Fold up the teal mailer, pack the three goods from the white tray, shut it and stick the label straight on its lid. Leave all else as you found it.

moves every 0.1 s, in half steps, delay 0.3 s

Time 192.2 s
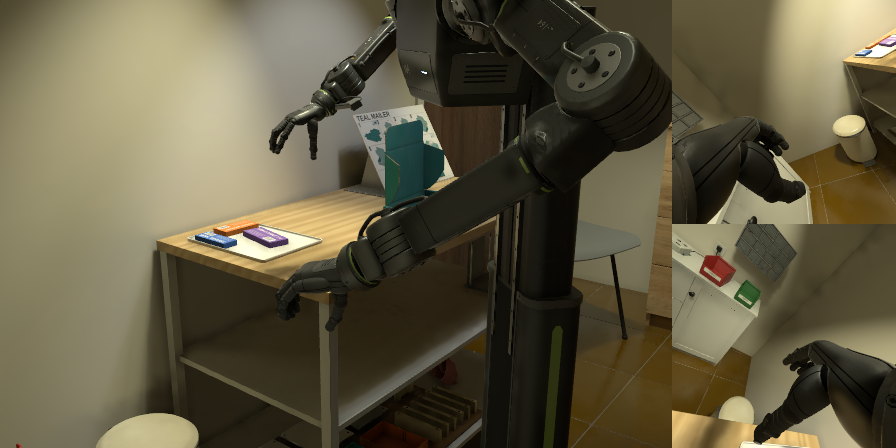C516 R476567630478597488415475454080t512493604i518585605m503585605r489586602l476584588e553484680 L490599476480595526588529462044t513489605i518432605m503432606r490432602l477431592e570518430

R501540497e500540500 L502540499e500540500
R502554499e500554500 L500554500e501554502
R501566502e498566501 L500566500e503568505
R501564502e500562500 L500562500e502564504
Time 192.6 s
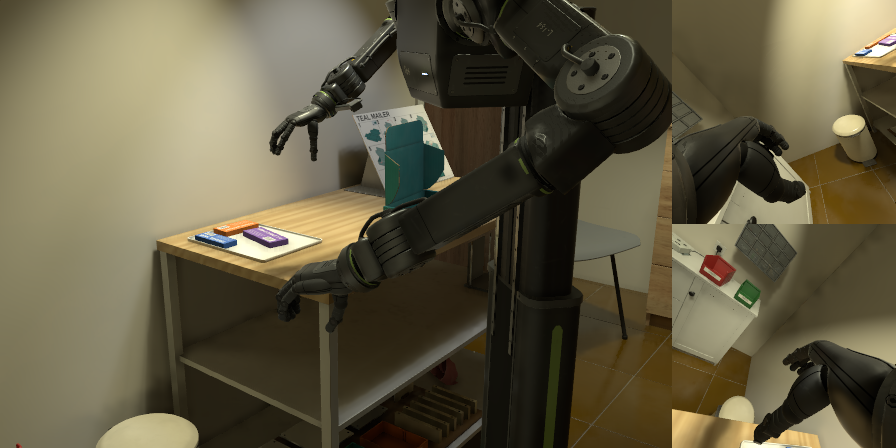C516 R476569630478597488415475454080t512493604i518585605m503585605r489586602l476584588e553485680 L490600477480595526588529462044t513489605i518432605m503432606r490432602l477431592e570520430

R501560502e500560500 L503560501e501560502
R503554501e500554500 L502554499e499554498
R502554499e500556500 L502556499e500556500
R502556499e500556500 L500556500e500556500
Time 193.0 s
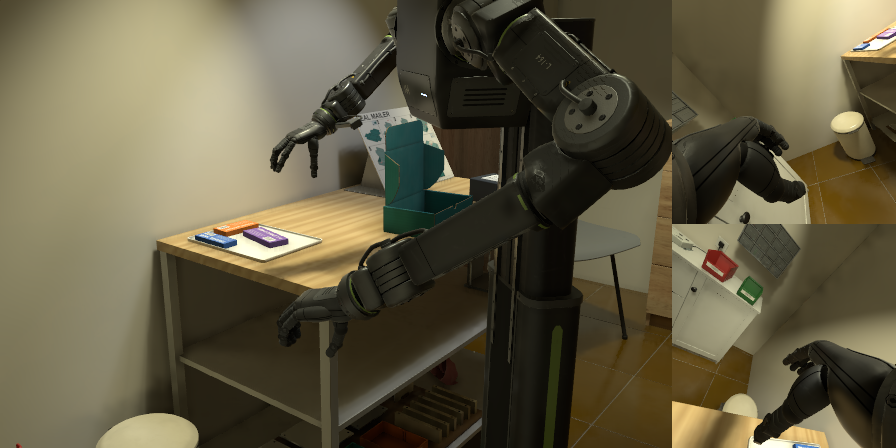C516 R476579630478597488415475454080t512493604i518585605m503585605r489586602l476584588e552496680 L490610477480595526588529462044t513489605i518432605m503432606r490432602l477431592e571530430

R500556500e500556500 L500556500e500556500
R501556502e500556500 L500556500e500554500
R500550500e500550500 L502550499e499550498
R500548500e500548500 L503548501e499548498
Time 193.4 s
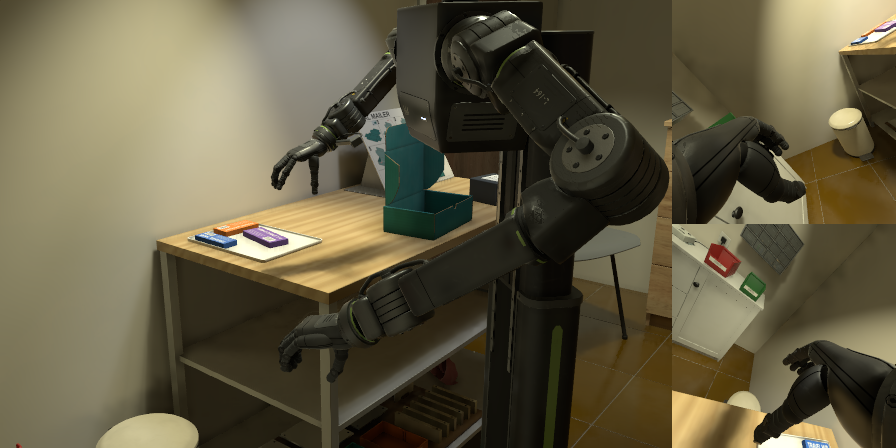C516 R476589630478597488415475454080t512493604i518585605m503585605r489586602l476584588e552505680 L490620476480595526588529462044t513489605i518432605m503432606r490432602l477431592e571540430

R502540499e502542499 L503540501e497540495
R503528501e504530498 L500530500e497530495
R502514499 L500514500
hold
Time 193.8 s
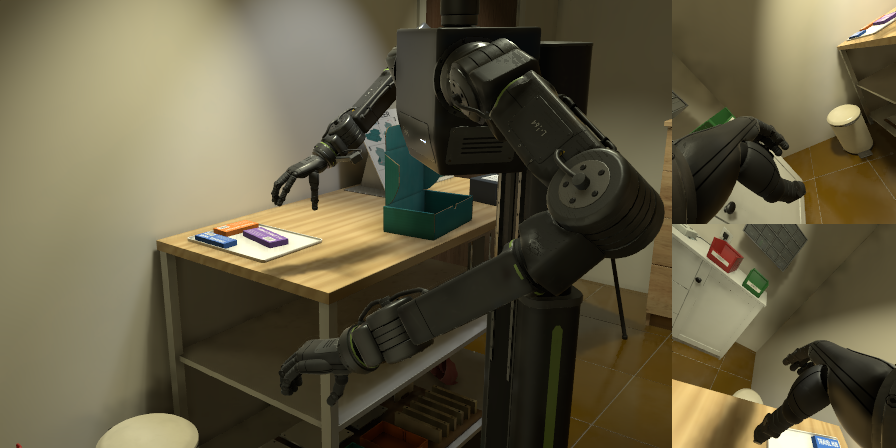C516 R476598630478597488415475454080t512493604i518585605m503585605r489586602l476584588e552514680 L490629476480595526588529462044t513489605i518432605m503432606r490432602l477431592e570549430

hold
hold
hold
R494504515502500499500
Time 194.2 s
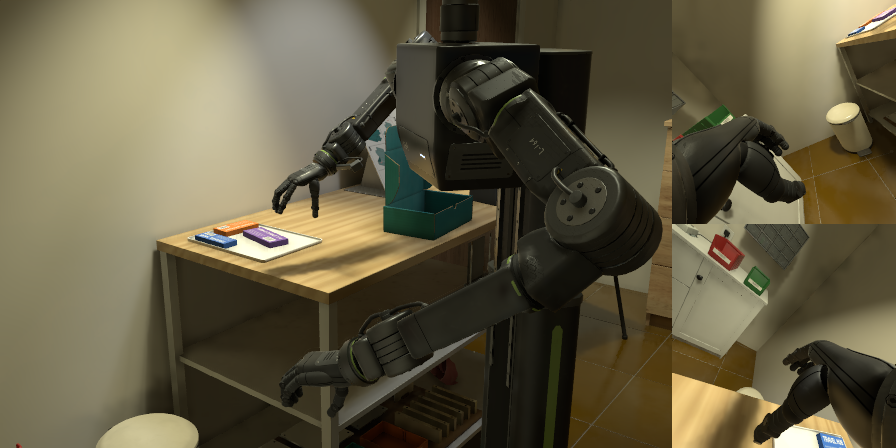C516 R476601630478597488415475454080t512493604i518585605m503585605r489586602l476584588e553518680 L490633476480595526588529462044t513489605i518432605m503432606r490432602l477431592e570552430

R486510533504498498500
R473518563510496497500
R461526587513494495500
R451532606515494494500
R447534615517494493500
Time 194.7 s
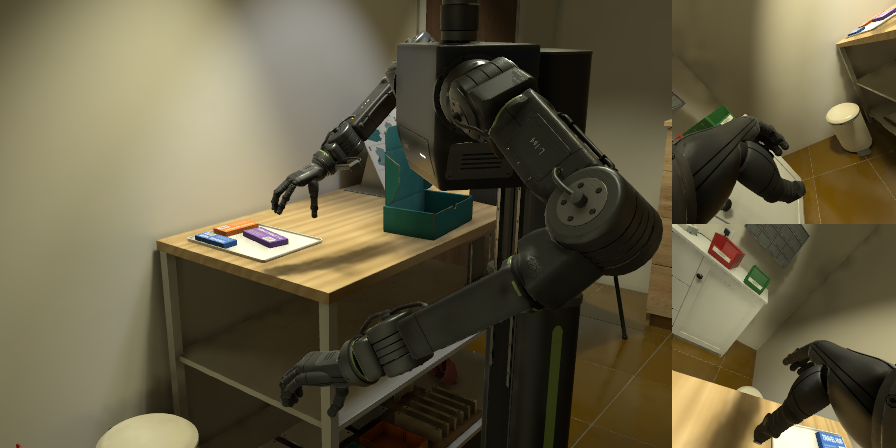C516 R475602632479597489415476454080t512493604i518585605m503585605r489586602l476584588e552518680 L490633476480595526588529462044t513489605i518432605m503432606r490432602l477431592e570553430

R445534621517494493500
R445534621519494494500
R445534621519494494500
R445534621519494494500
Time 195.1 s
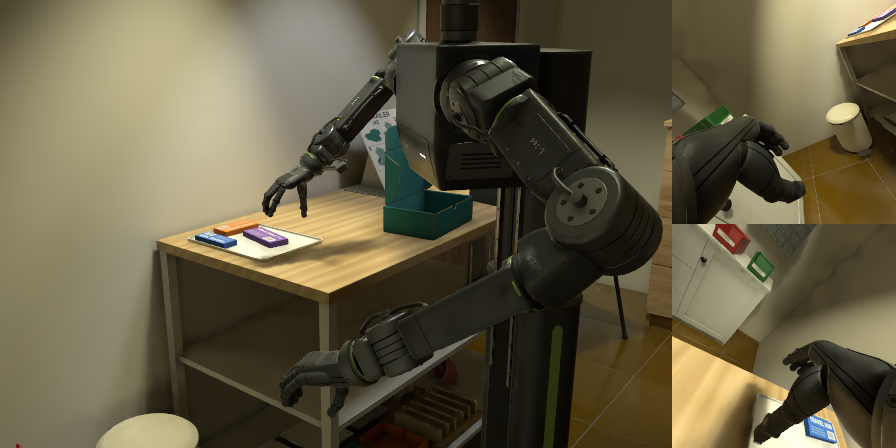C516 R468607649482598495416482449080t512493604i518585605m503585605r489586602l476584588e545517681 L490633477480595526588529462044t513489605i518432605m503432606r490432602l477431592e570553430

R448534617519494494500
R451534611517494493500
R462526589515496494500
R473518563512498496500
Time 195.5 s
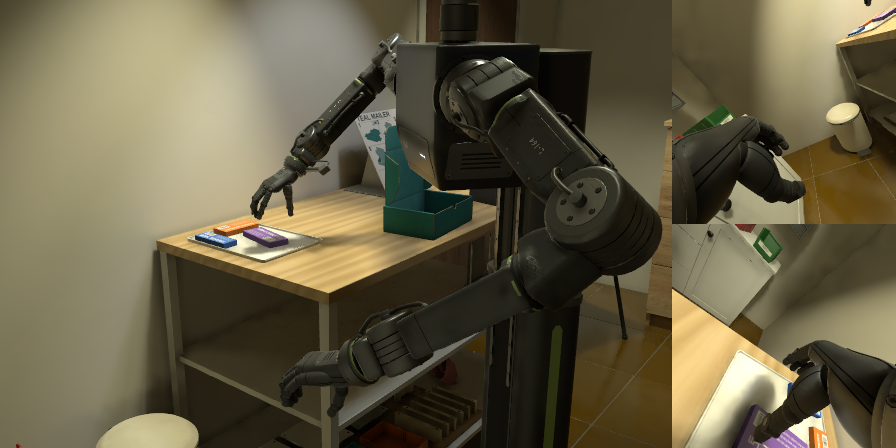C516 R458613670486599505418491444080t512493604i518585605m503585605r489586602l476584588e535520681 L490633477480595526588529462044t513489605i518432605m503432606r490432602l477431592e570553430

R487510534
hold
hold
hold
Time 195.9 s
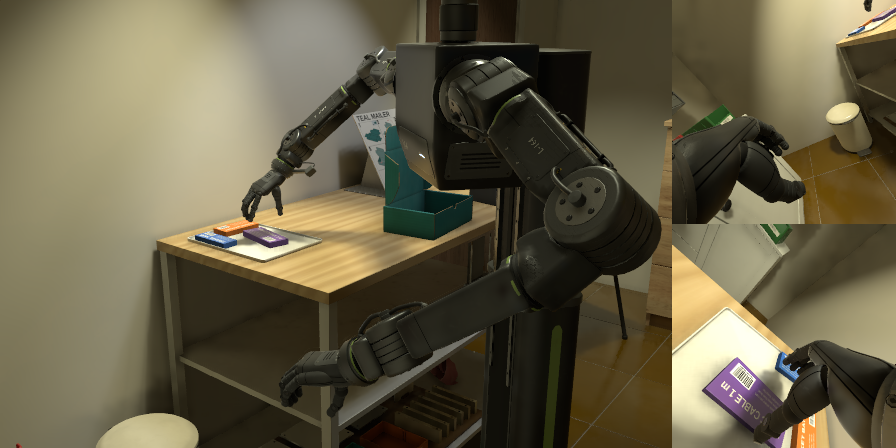C516 R451618687490599512419499441080t512493604i518585605m503585605r489586602l476584588e527527681 L489633477480595526588529462044t513489605i518432605m503432606r490432602l477431592e570553430

R502498499
R502500499t500503500i500497500m500496500r500496500l500497501
R502514499t500505501i499498500m500498500r500495500
R502534499500498500500t501519503i499491502m500494501
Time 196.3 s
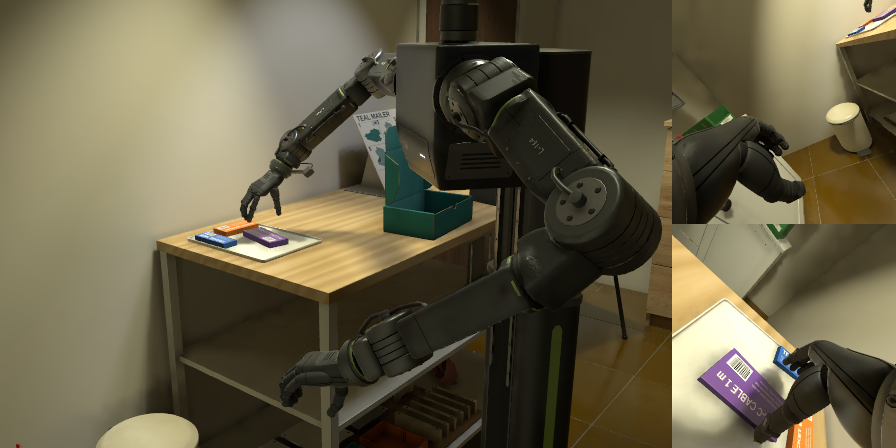C516 R450619689490599514419500441080t512493604i518585605m503585605r489586602l476584588e526528681 L490633477480595526588529462044t513489605i518432605m503432606r490432602l477431592e570553430

R502554499t500503500i500498500m500497501
R504564498t500512501i500494501m500496500
R504558498t500492498i500503499m500500499
R504542498t500501500i500499500m500498500
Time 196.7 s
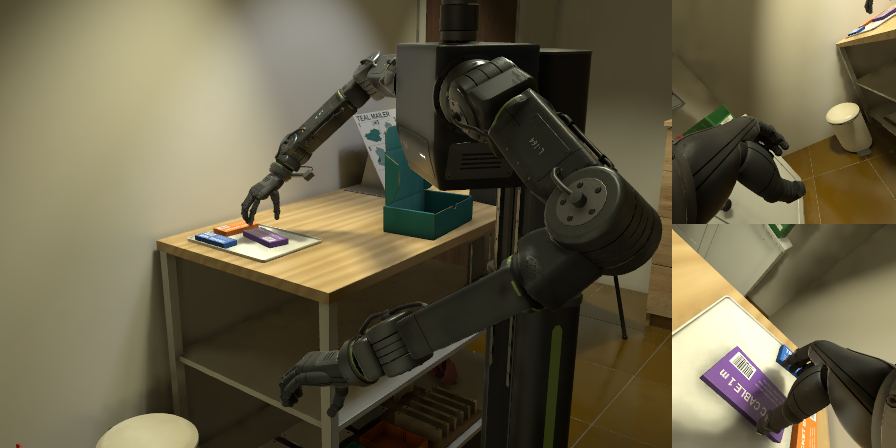C516 R450622688490599514420500440064t513503606i517580606m503581605r489581602l477579590e525529680 L490633477480595526588529462044t513489605i518432605m503432606r490432602l477431592e570553430

R504524498t501513499i500493500m500496500
Rt500498499i500502499m501500500
Rt500492499i500504499m500503500
Rt500488498m500503500
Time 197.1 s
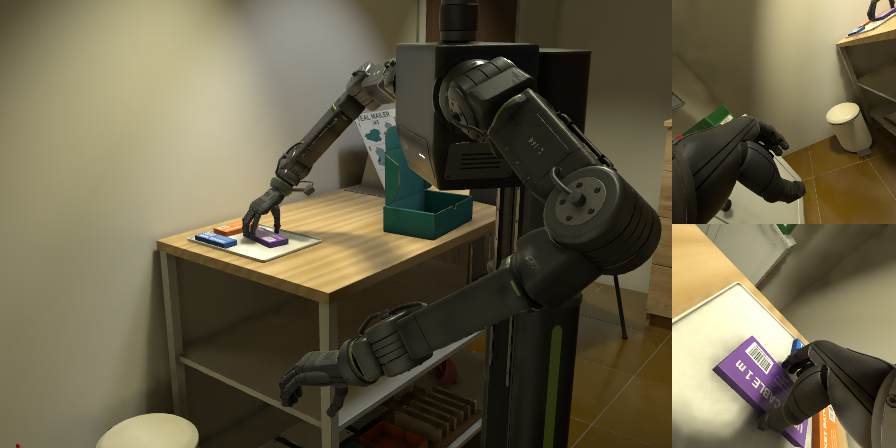C516 R450631688490599513420500440063t513503606i517579606m503579605r489581602l477579590e520535679 L490633477480595526588529462044t513489605i518432605m503432606r490432602l477431592e570553430

Rt500494499
Rt500499500
hold
hold
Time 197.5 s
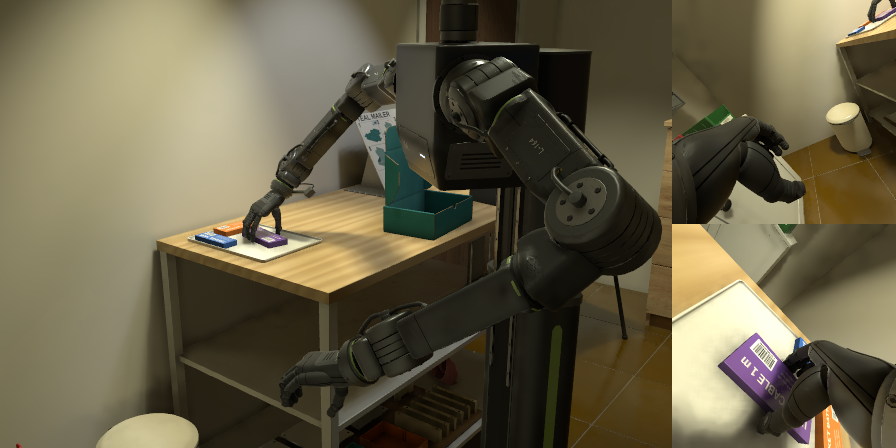C516 R450632688490599514420500440069t513498604i517580605m503580605r489581602l477579590e520536679 L490633477480595526588529462044t513489605i518432605m503432606r490432602l477431592e570553430

hold
Re504504500
Re509508500
Re514512501
hold
Re514516501
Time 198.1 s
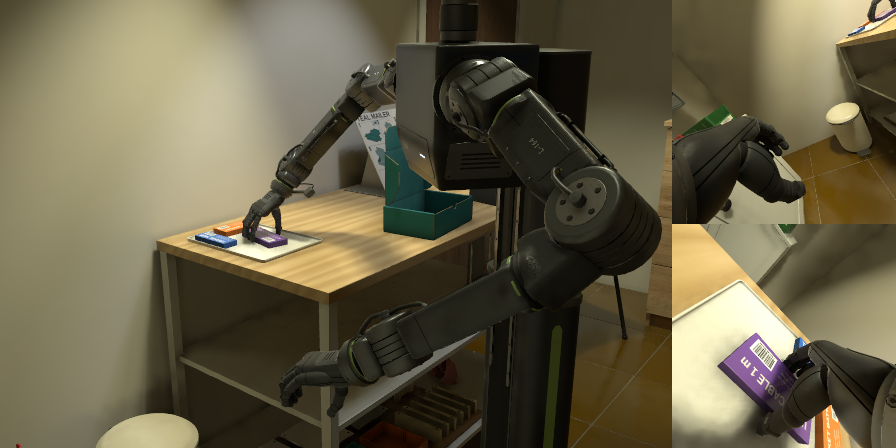C516 R450632688490599514420500440069t513498605i517581605m503580605r489581602l477579590e520536679 L490633477480595526588529462044t513489605i518432605m503432606r490432602l477431592e570553430

Re514518501
R501498502501498502500e519524501
R500498500e521526500
Re529532498
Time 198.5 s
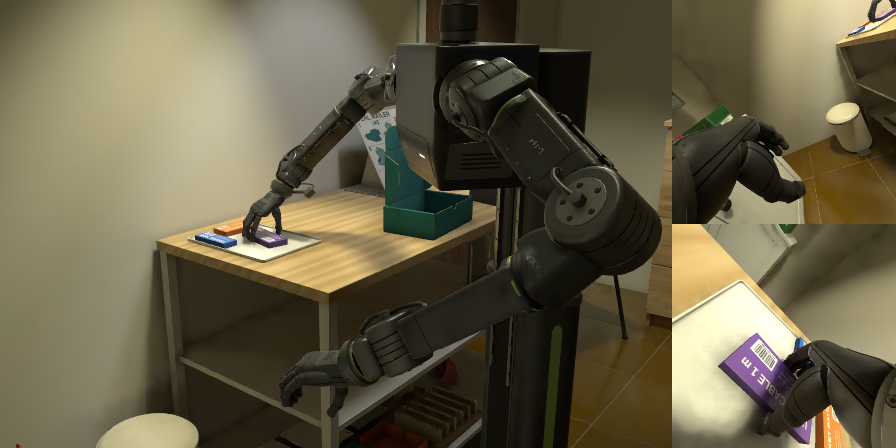C516 R450632688490599514420500440069t513498605i517581605m503580605r489581602l477579590e522538679 L490633477480595526588529462044t513489605i518432605m503432606r490432602l477431592e570553430

Re532540496
Re537548493
Re537556489
Re537564484
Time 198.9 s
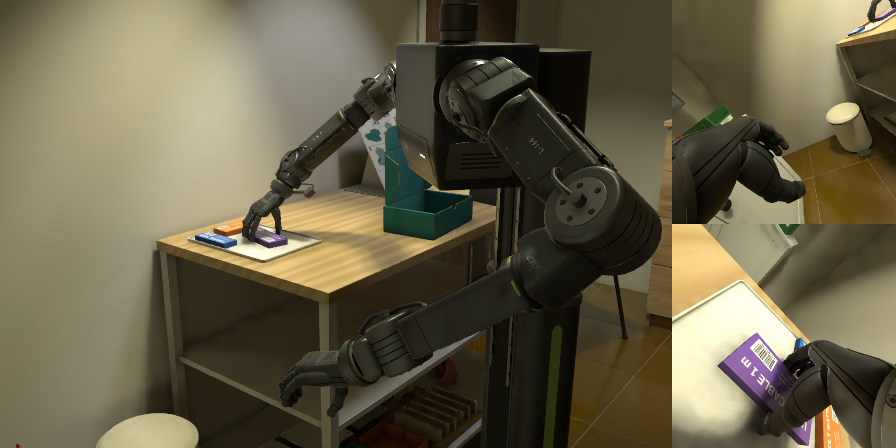C516 R450632688490598514420500439069t513498605i517581605m503580605r489581602l477579590e526542679 L490633477480595526588529462044t513489605i518432605m503432606r490432602l477431592e570553430

Re535572476
Re531580469
Re522570470
hold
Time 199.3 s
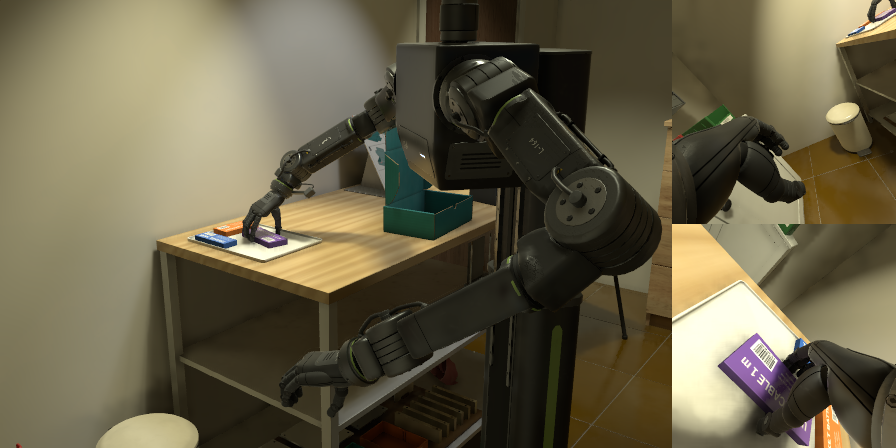C516 R450632688489598514420500439069t513498605i517581605m503580605r489581602l477579590e532551677 L490633477480595526588529462044t513489605i518432605m503432606r490432602l477431592e570553430

hold
hold
hold
Rt500501500i500497500m500497500r500496500l500496501
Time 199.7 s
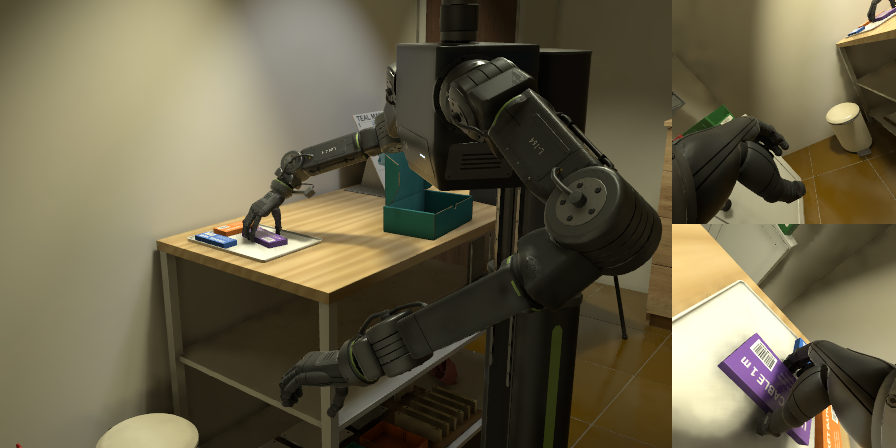C516 R450632688489598514420500440069t513498605i517581605m503580605r489581602l477579590e536563673 L490633477480595526588529462044t513489605i518432605m503432606r490432602l477431592e570553430

Rt500507500i500492500m500492500r500491500l500494502
Rt500511500i500488500m500488500r500487500l500495501
Rt500510500i500490500m500493500r500494500l499497500
Rt500501500i501500500m500499500r500495500l499499499
Rt500507500i500498500m500499500r500499500l499499499
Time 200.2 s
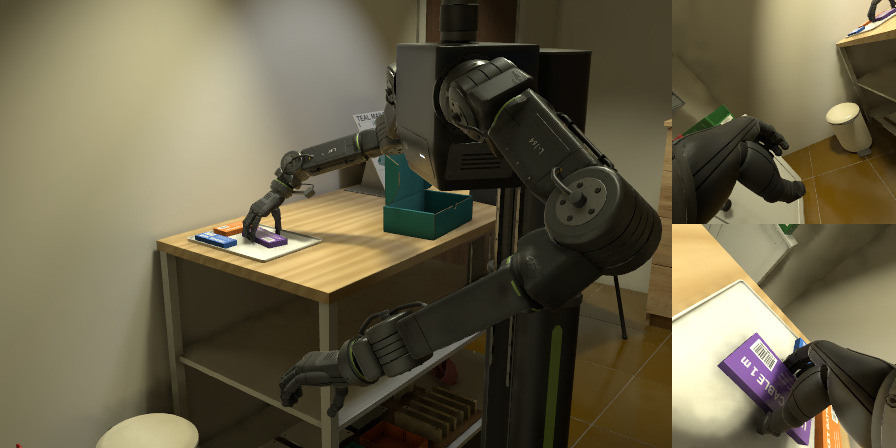C516 R450632688489598514420500440064t513500605i517577605m503577605r490577602l478574592e536563673 L490633477480595526588529462044t513489605i518432605m503432606r490432602l477431592e570553430

Rt500516500i500494500m500497500l499500498
Rt501522498i499489499m500495499r500498500
Rt500521498
R503496501t500521497i500488499m500493499l500500499
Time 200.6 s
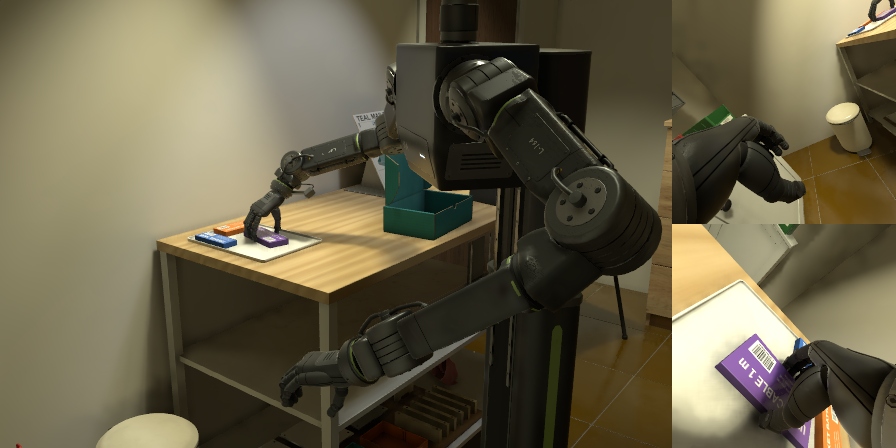C516 R450632688489598514420500440055t513504605i518572605m503572605r489571602l478568594e536563673 L490633477480595526588529462044t513489605i518432605m503432606r490432602l477431592e570553430

R503492501r500497500
R502478499
R504460498500502500500
R513432495500504500500
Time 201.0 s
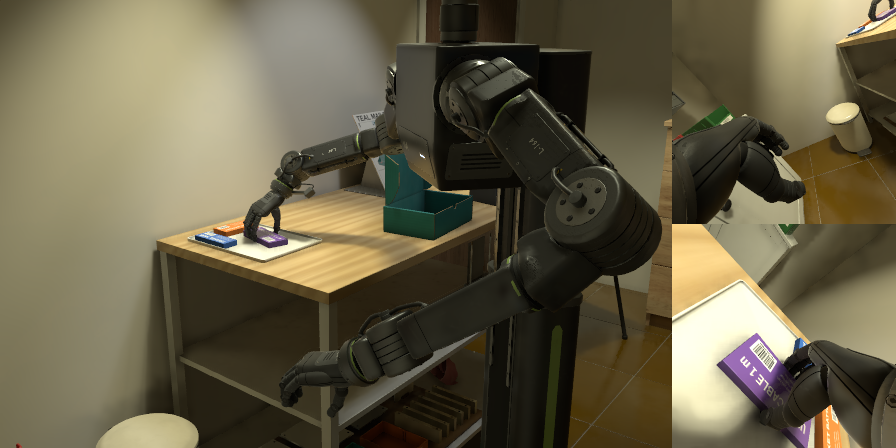C516 R450632688489598514420500440052t513507605i517572605m503572605r489571602l477568591e536563673 L490633477480595526588529462044t513489605i518432605m503432606r490432602l477431592e570553430

R527412492500508500500e553454519
R548400488500514500500e579460512
R569400485500520500500e599486494
R592410489500528500500e616520471
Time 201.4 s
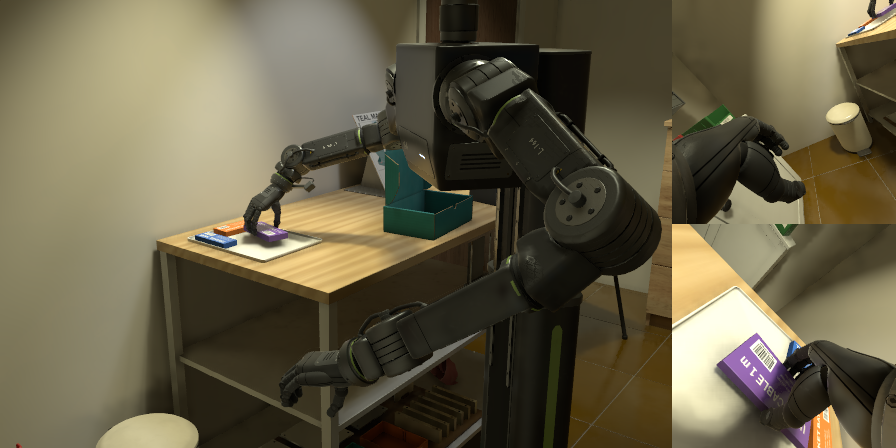C516 R451627688489598514420500440052t513507605i518572605m503571605r489571602l477568591e538559675 L490633477480595526588529462044t513489605i518432605m503432606r490432602l477431592e570553430

R609424495500532500500e621552446
R623444499500536500500e616576421
R632462499499538498500e612572409
R636478495499540498500e610550406
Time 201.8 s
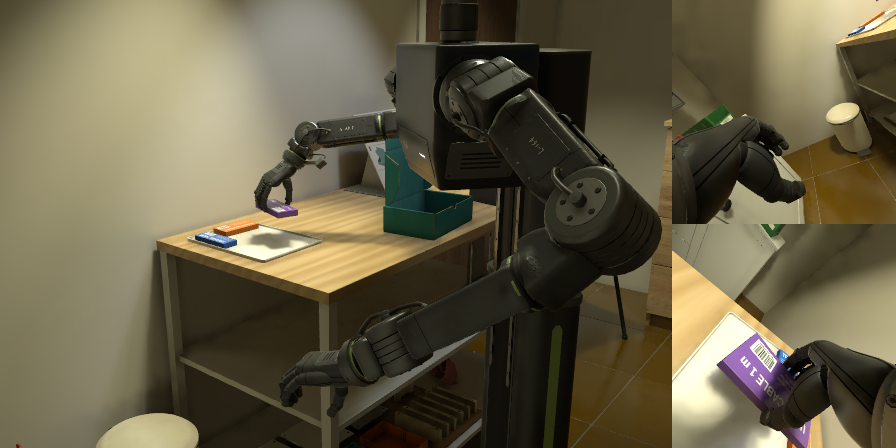C516 R461610686491598515414500449052t513507605i518572605m503571605r489571602l477568591e554556674 L490633477480595526588529462044t513489605i518432605m503432606r490432602l477431592e570553430

R637488489499540498500
R636492486499540498500e602524395
R636496483499538498500e589528383
R631500472499534498500
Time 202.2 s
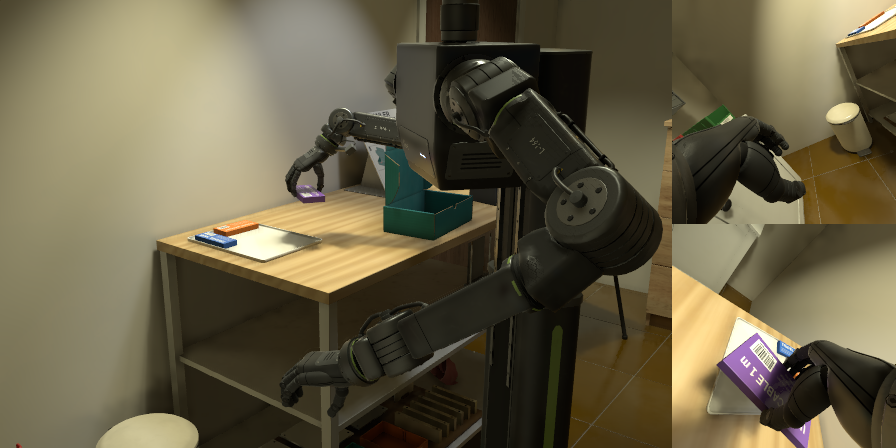C516 R482602685494598517405499468052t513507605i518571605m503571605r489571602l477567591e574567660 L490633477480595526588529462044t513489605i518432605m503432606r490432602l477431592e570553430

R625502462499530498500
R620502449499526498500
R618502441499522498500e579462368
R620504449497522499500e580428379
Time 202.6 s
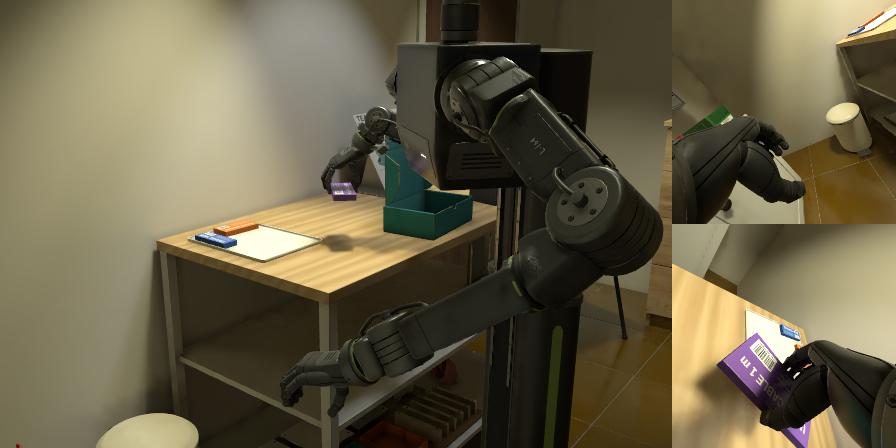C516 R505601683497598518400499490052t513507605i518571605m503571605r489571602l477567591e590571641 L490633477480595526588529462044t513489605i518432605m503432606r490432602l477431592e570553430

R623502467497522499500t499520498m501493499r501497500e567424384
R627502495497524499500e541446396
R628502517499524498500e519472413
R624502540499524498500e506490440
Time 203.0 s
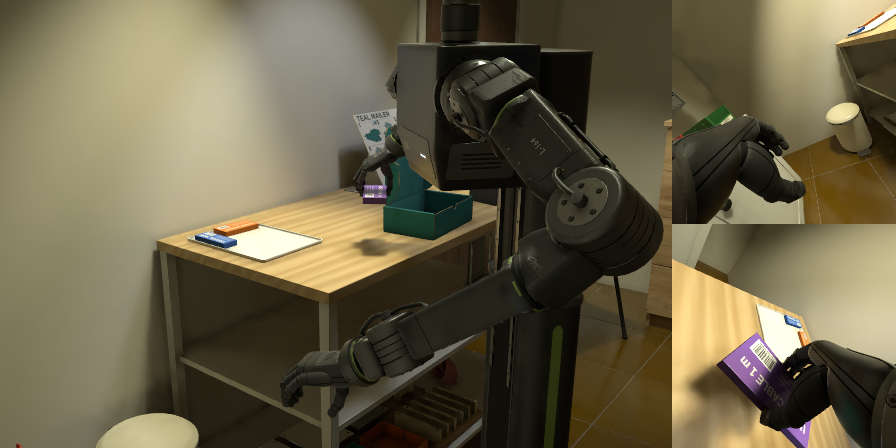C516 R525601673500598518400499505052t513507605i518571605m503571605r489571602l477567591e604566619 L490633476480595526588529462044t513489605i518432605m503432606r490432602l477431592e570553430

R620504558499524498500e499502469
R607504576499524498500e492520502
R594506593499526498500e480544529
R568508609500526500500e463566559
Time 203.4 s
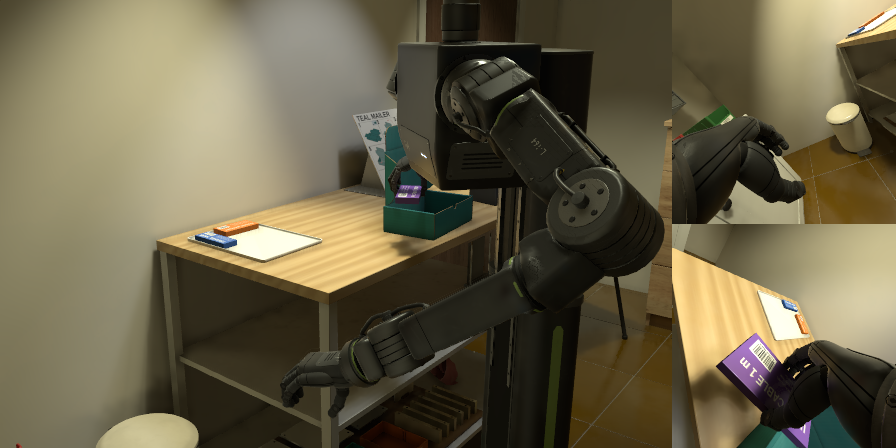C516 R547601674503598518402499519052t513506605i518571605m504571605r490571602l477567591e609558604 L490633476480595526588529462044t513489605i518432605m503432606r490432602l477431592e570553430

R547512620500528500500e450572580
R522520629500530500500e451558595
R504528630501530497500e456536599
R488536620501530497500e455528593
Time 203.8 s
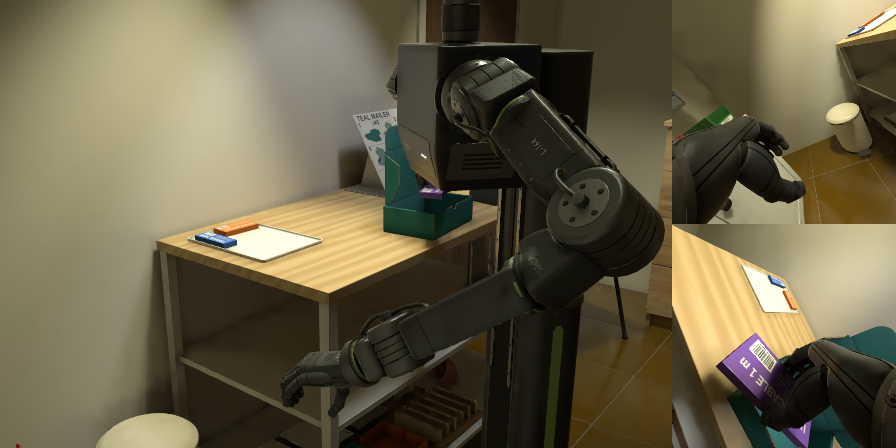C516 R564601688505599516405500532052t512506605i518571605m504571605r490571602l477567591e606564607 L490633476480595526588529462044t513489605i518432605m503432606r490432602l477431592e570553430

R478540605501528497500e451528581
R474536578502522499500
R477530554502516499500
R483518527t501521498i499488499m500493499
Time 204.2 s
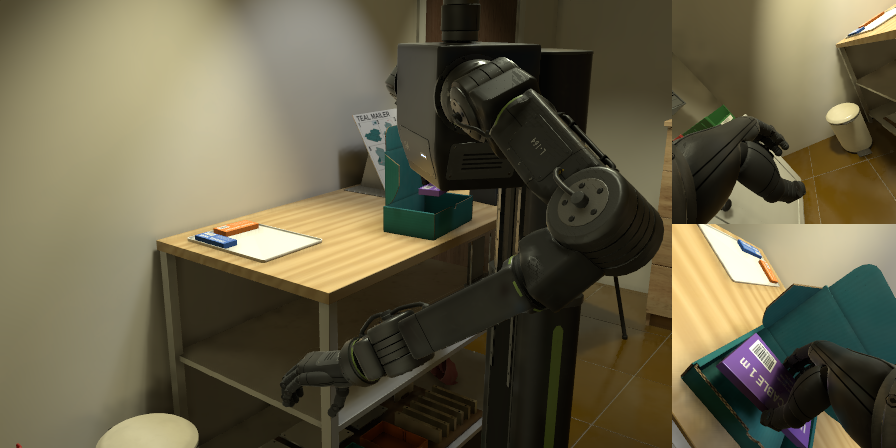C516 R567605710508599515412500548052t512506605i518571605m504571605r490571602l477567591e599572623 L490633477480595526588529462044t513489605i518432605m503432606r490432602l477431592e570553430

hold
hold
R498500501
hold
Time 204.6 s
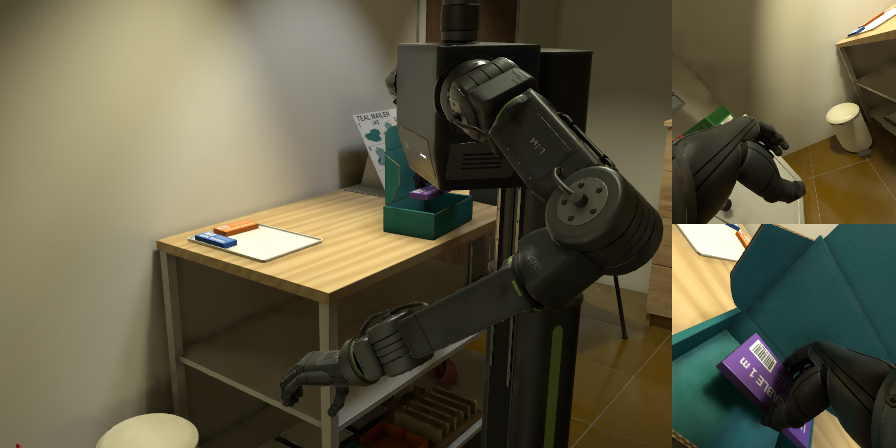C516 R564611721509599514418500557052t512506605i518571605m504571605r490571602l477567591e593575631 L490633477480595526588529462044t513489605i518432605m503432606r490432602l477431592e570553430

R498504501
R498520501
R498542501
R500572500
R498592501
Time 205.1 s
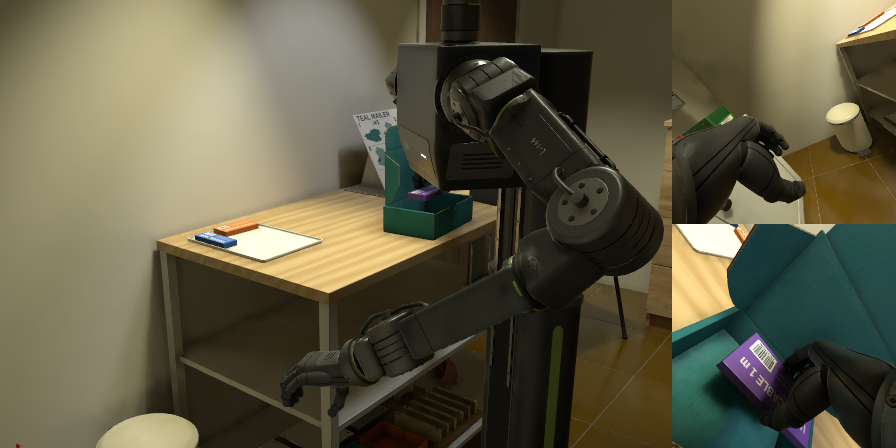C516 R564611721510598514418500557052t513506605i517571605m504571605r490571602l477567591e592575632 L490633477480595526588529462044t513489605i518432605m503432606r490432602l477431592e570553430

R497592499
R497576499
R499548498
R500528500
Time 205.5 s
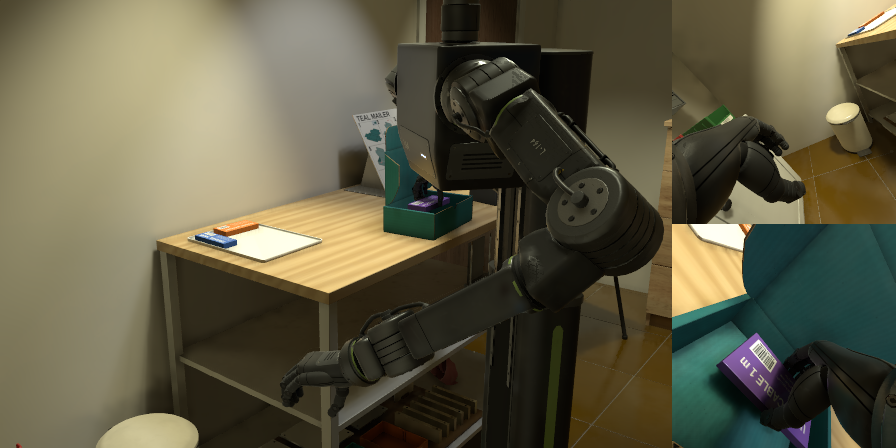C516 R564621721509599514418500557052t513506605i517571605m504571605r490571602l477567591e590578631 L490633476480595526588529462044t513489605i518432605m503432606r490432602l477431592e570553430

hold
hold
hold
hold
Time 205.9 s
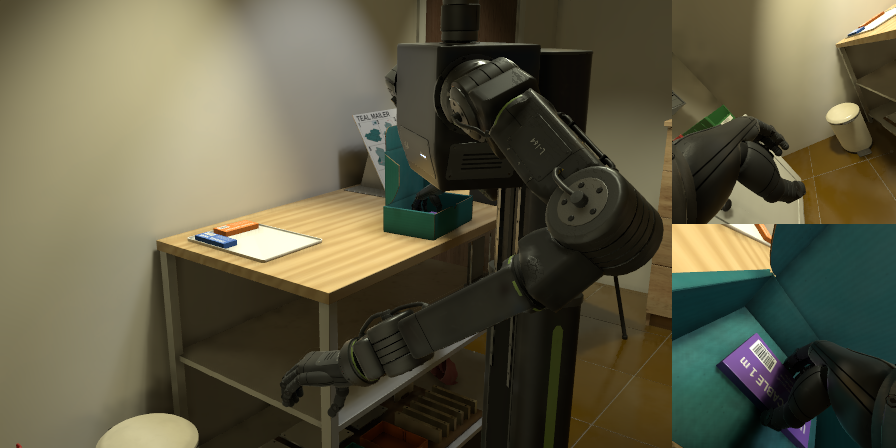C516 R564632721510599514418500557052t513506605i517571605m504571605r490571602l477567591e587581631 L490633477480595526588529462044t513489605i518432605m503432606r490432602l477431592e570553430

hold
hold
R498500501
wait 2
Re507494501
R497498499e522476504
Re537458509
Rt501517498i500491499m500495499e543448513
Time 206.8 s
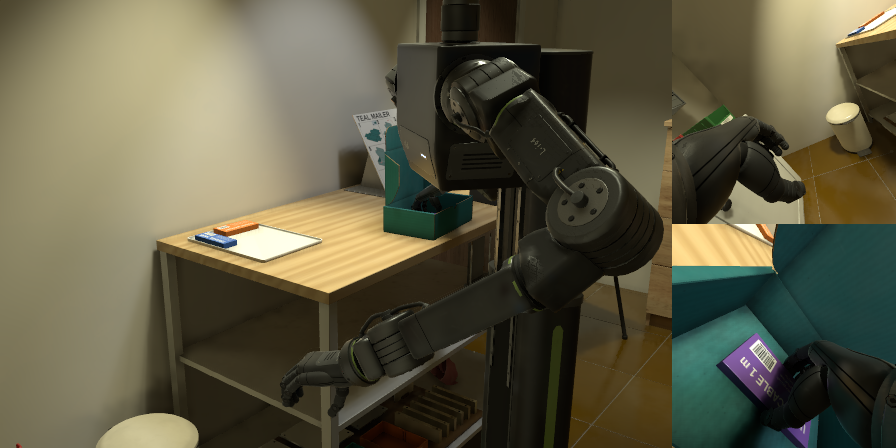C516 R563632721510599514418500557052t513506605i517571605m504571605r490571602l477567591e586582631 L490633477480595526588529462044t513489605i518432605m503432606r490432602l477431592e570553430

Rt500506500i500496500m500498500r500499500
Rt500499500i500501500m500501500r500501500
Rr500502500l500502500
Rt500499500i500502500m500502500r500502500l500503500
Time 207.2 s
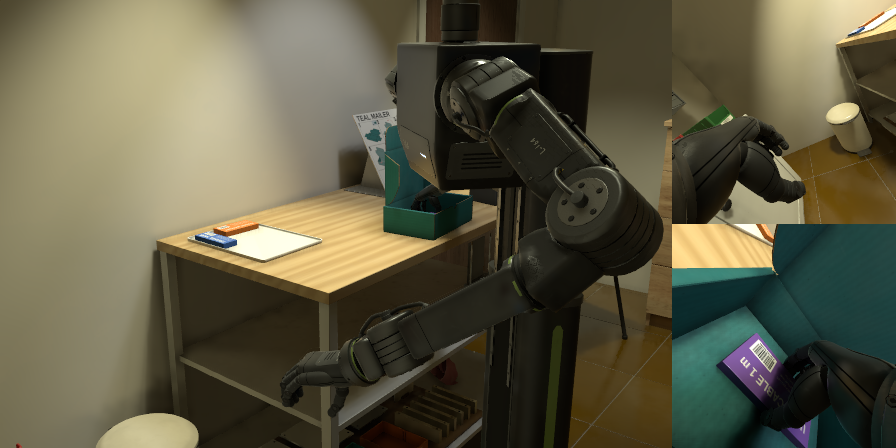C516 R563632721510598514418500557052t513506605i517571605m504571605r490571602l477567591e591576632 L490633476480595526588529462044t513489605i518432605m503432606r490432602l477431592e570553430

Rt500499500i500502500m500503500r500503500l500503500
Rt500495500i500506500m500506500r500506500l500506500
Rt500490500i500510500m500510500r500510500l500511497
R500500500t500490500m500510500r500510500l500512496
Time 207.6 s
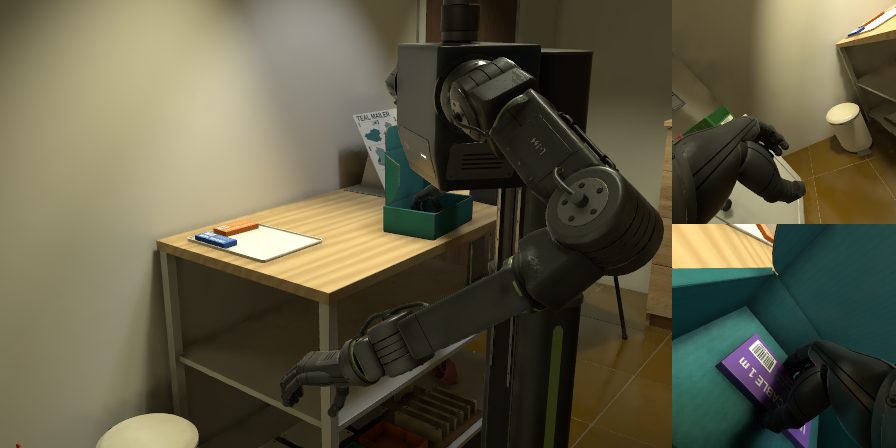C516 R563632721510598514418500557057t513504605i518573605m504573605r490573602l477569592e593574633 L490633477480595526588529462044t513489605i518432605m503432606r490432602l477431592e570553430

Ri500506500r500507500l500508497
Ri500503500
Rl499502499
Rr500501500
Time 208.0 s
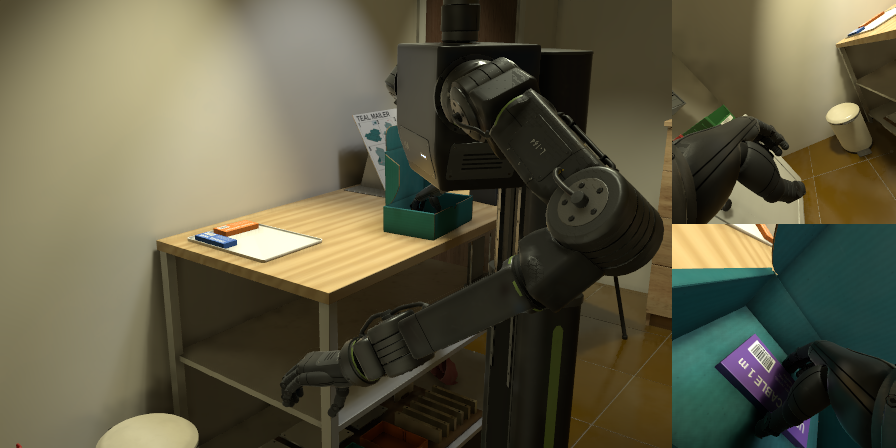C516 R563632721510598514418500557075t513495605i518583605m503583606r490582602l477580589e593574633 L490633476480595526588529462044t513489605i518432605m503432606r490432602l477431592e570553430

R500498500
R500496500
R500486500
R498476501
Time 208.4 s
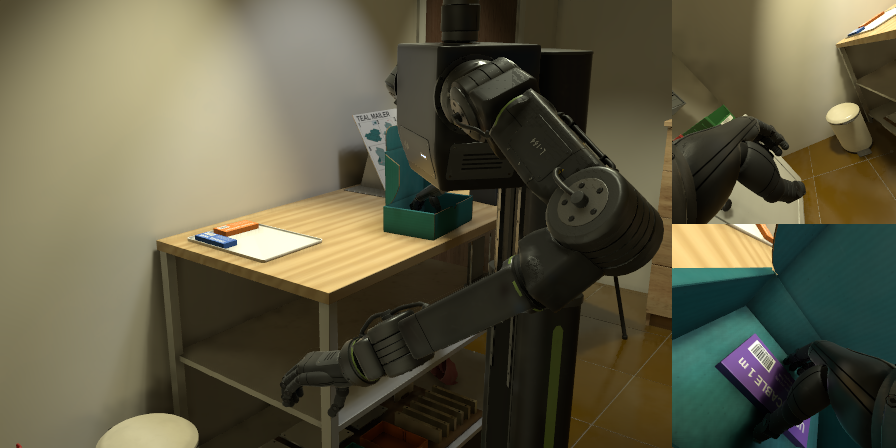C516 R563632721510599514418500557080t513493604i518586605m503585605r490586602l477585587e593574633 L490633476480595526588529462044t513489605i518432605m503432606r490432602l477431592e570553430

R498454501
R499432498
R507418483e529472482
R514416467
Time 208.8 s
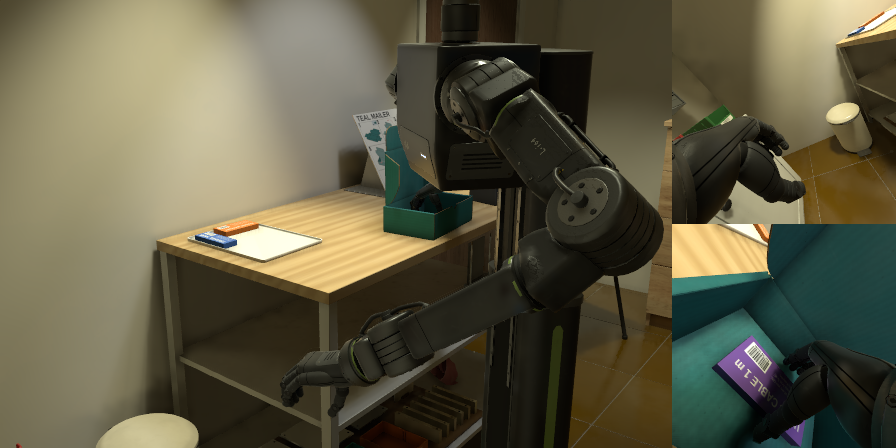C516 R563629721510598514418500558080t513493604i518586605m503585605r490586602l476585587e594573633 L490633477480595526588529462044t513489605i518432605m503432606r490432602l477431592e570553430

R527432440
R536452419
R540470398
R537478391
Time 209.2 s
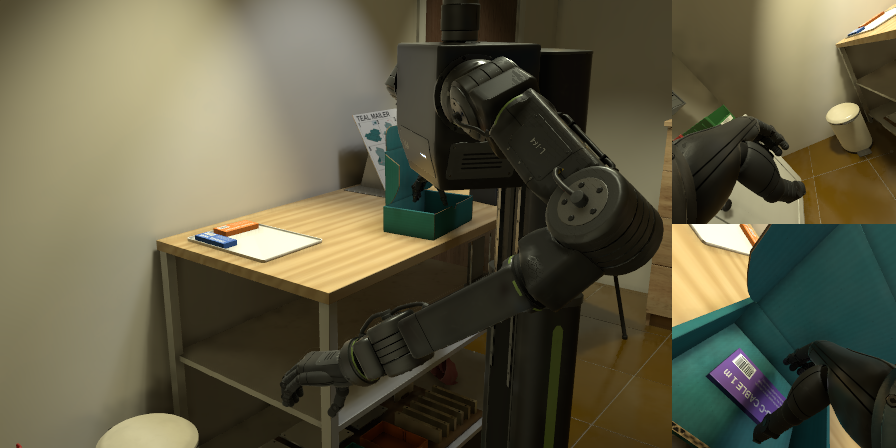C516 R565616718510598515418500557080t513493604i518586605m503585605r490586602l476585587e598569630 L490633477480595526588529462044t513489605i518432605m503432606r490432602l477431592e570553430

R513480395
R484480404
R446476418
R418476428e502496458
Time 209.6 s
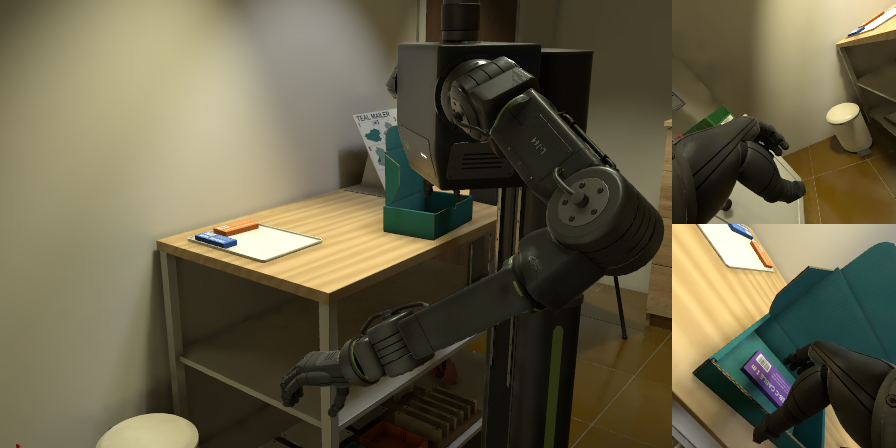C516 R571610701510598515418500558080t513493604i518586605m503585605r490586602l476585587e605565615 L490633476480595526588529462044t513489605i518432605m503432606r490432602l477431592e570553430

R403474439e506488481
R404476445e505492493
R423480458
R443488470
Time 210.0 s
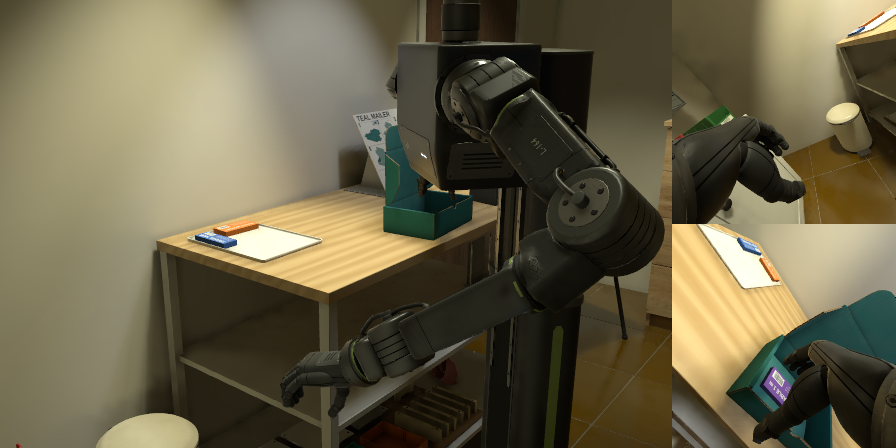C516 R562606687510598515418500558080t513493604i518586605m503585605r490586602l476585587e606564602 L490633476480595526588529462044t513489605i518432605m503432606r490432602l477431592e570553430

R468494483
hold
R495500498
hold
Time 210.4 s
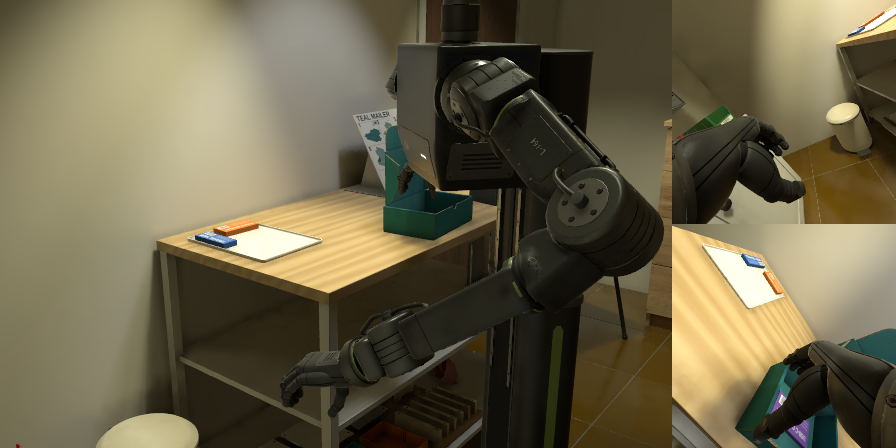C516 R550603680510598515418500558080t513493604i518586605m503585605r490586602l476585587e607564601 L490633476480595526588529462044t513489605i518432605m503432606r490432602l477431592e570553430

hold
hold
hold
hold
R497502504
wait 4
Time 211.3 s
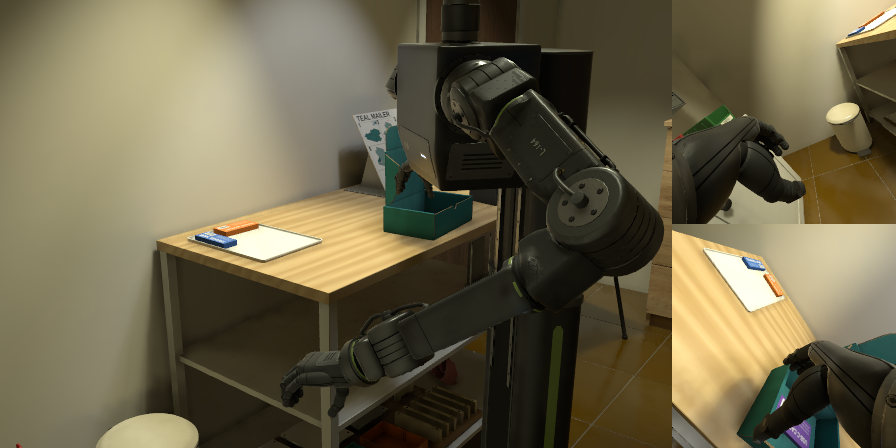C516 R549602680510598514418500557080t513493604i518586605m503585605r490586602l476585587e606564601 L490633476480595526588529462044t513489605i518432605m503432606r490432602l477431592e570553430

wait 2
R496502502
R480508504500494509500
R446520509503486521500
R402530517505476538500e470548525
R356536524512470555500e450570538
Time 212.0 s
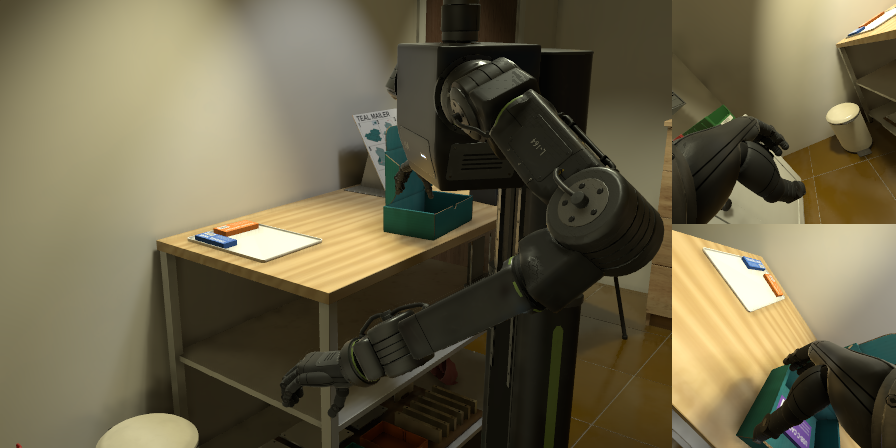C516 R548603680510599514418500557080t513493604i518586605m503585605r490586602l476585587e606564602 L490633476480595526588529462044t513489605i518432605m503432606r490432602l477431592e570553430

R313534533519468572500e429588550
R282526543528476585500e403604555
R260512557535490590500e375610563
R252504571536510587500e347606567
